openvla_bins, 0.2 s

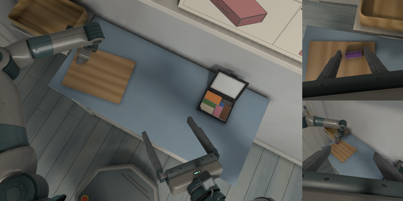R 49 81 635, -37 -67 64, 93 -27 25, 128. L -340 -218 1097, -46 15 87, 17 -95 26, 66. Base. Camera 1045, 0 -26 -97

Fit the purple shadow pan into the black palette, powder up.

128 128 128 128 128 128 255 128 130 133 128 128 128 132 128 128 128
